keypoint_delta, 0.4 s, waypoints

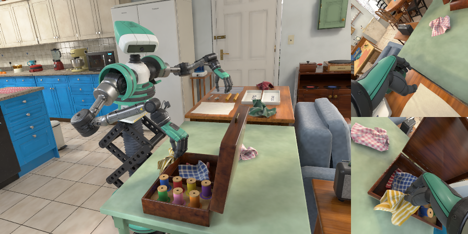R -26 455 896, -9 100 4, 93 10 -37, 0, tips 15 36 125, 21 49 125, 4 48 126, -12 47 122, -28 49 109. L 262 355 1505, -1 100 1, -63 -1 77, 48, tips 15 -16 124, 21 -78 125, 4 -78 125, -12 -79 122, -27 -81 109. Base. Camera 564, -3 32 95, 100 9 0

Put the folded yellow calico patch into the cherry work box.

R572520472485496507493500504t502515495i499494498m500497498r500501500l500500500 L500500500498500504503500497t500500500i500500500m500500500r500500500l500501500 B500500500
